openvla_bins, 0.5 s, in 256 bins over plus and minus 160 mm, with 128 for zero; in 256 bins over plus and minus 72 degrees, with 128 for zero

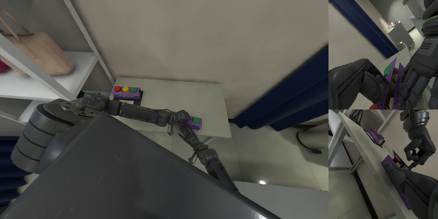R 140 193 723, -10 28 95, -41 -89 22, 25, tips 46 87 62, 22 121 81, 3 129 86, -14 120 84, -33 103 71. L 134 72 692, 31 36 88, -89 44 13, 0, tips 18 -37 68, 15 -40 105, 5 -36 62, -9 -34 56, -19 -33 50. Base. Head 30 61. Camera 1489, 0 -49 -87

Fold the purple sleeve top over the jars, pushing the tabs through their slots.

128 128 128 128 128 128 80 128 128 128 128 128 128 128 128 128 126 129 125 128 128 128 127 128 128 129 129 128 0 128 128 128 128 129 127 128 128 128 128 128 128 128 128 128 128 128 128 128 128
